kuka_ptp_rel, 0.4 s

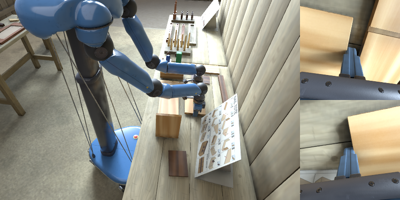R joints -30 33 45 -1 -80 29, 544 42 16, 0 -3 -100, -2 100 -3, 0. L joints 3 17 72 -2 -89 -1, 539 244 19, -1 3 -100, -3 100 3, 0. Torso joints 716. Base. Camera 395 -862 993, -12 71 -69, 99 17 -1

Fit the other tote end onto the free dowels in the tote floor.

R: PTP_REL {A1 -0.04, A2 -1.85, A3 10.02, A4 0.00, A5 -8.20, A6 0.03}
R: GRIP(1.3)
L: PTP_REL {A1 0.03, A2 -0.37, A3 7.16, A4 0.01, A5 -6.82, A6 -0.06}
